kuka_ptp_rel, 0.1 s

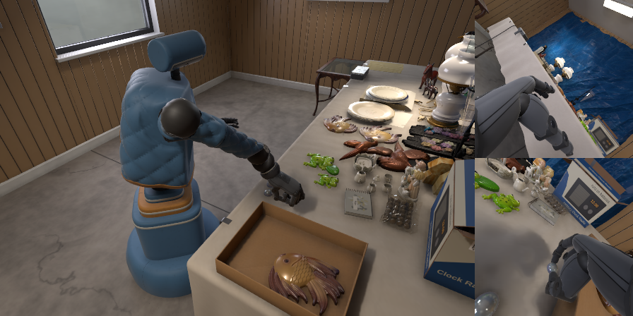R joints 16 122 -29 132 48 -43 99, 459 -488 779, 0 0 -100, 84 -54 0, 8, tips 18 29 107, 25 63 109, 6 44 68, -13 42 60. L joints -16 65 -30 109 45 55 84, 387 273 702, 33 -93 17, -93 -35 -9, 96, tips 17 13 122, 29 -106 123, 6 -107 125, -18 -107 121. Torso joints 164. Camera 159 -1148 1455, 16 81 -56, 98 -21 -3

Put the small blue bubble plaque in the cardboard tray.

R: PTP_REL {A1 1.72, A2 3.20, A3 -0.78, A4 -0.05, A5 3.90, A6 1.89, A7 -1.71}
R: GRIP(5.0)
